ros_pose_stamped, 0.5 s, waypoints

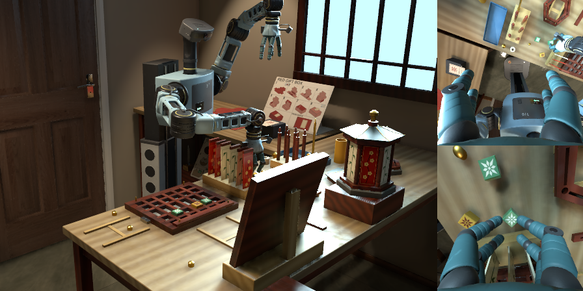R 450 -185 74, 0 1 -100, 85 -53 0, 22, tips 18 -19 131, 19 18 131, -19 19 131, -19 -19 131. L 396 114 503, 0 0 -100, 0 -100 0, 112, tips 19 66 131, 19 -66 131, -19 -66 131, -19 66 131. Base. Camera 1138 -1913 765, -42 86 -30, 90 44 2
right_pose: {position: {x: 0.4501, y: -0.1851, z: 0.0740}, orientation: {x: -0.874, y: -0.486, z: -0.001, w: 0.002}}
right_gripper: {position: 0.0218}
right_thumb: {thumb_x: 0.0183, thumb_y: -0.0195, thumb_z: 0.1308}
right_index: {index_x: 0.0186, index_y: 0.0185, index_z: 0.1309}
right_middle: {middle_x: -0.0186, middle_y: 0.0190, middle_z: 0.1313}
right_ring: {ring_x: -0.0186, ring_y: -0.0187, ring_z: 0.1311}
left_pose: {position: {x: 0.3958, y: 0.1141, z: 0.5032}, orientation: {x: -1.000, y: 0.000, z: 0.001, w: 0.001}}
left_gripper: {position: 0.1117}
left_thumb: {thumb_x: 0.0186, thumb_y: 0.0661, thumb_z: 0.1310}
left_index: {index_x: 0.0186, index_y: -0.0661, index_z: 0.1310}
left_middle: {middle_x: -0.0186, middle_y: -0.0661, middle_z: 0.1310}
left_ring: {ring_x: -0.0186, ring_y: 0.0661, ring_z: 0.1310}
base: {forward: 0.0000, left: 0.0000, turn_left: 0.000}

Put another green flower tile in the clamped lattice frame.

right_pose: {position: {x: 0.4530, y: -0.1862, z: 0.0346}, orientation: {x: -0.874, y: -0.486, z: -0.001, w: 0.002}}
right_index: {index_x: 0.0186, index_y: 0.0187, index_z: 0.1312}
right_middle: {middle_x: -0.0186, middle_y: 0.0193, middle_z: 0.1314}
right_ring: {ring_x: -0.0186, ring_y: -0.0191, ring_z: 0.1314}
left_pose: {position: {x: 0.3958, y: 0.1140, z: 0.5032}, orientation: {x: -1.000, y: 0.000, z: 0.000, w: 0.001}}
base: {forward: 0.0001, left: 0.0000, turn_left: 0.000}
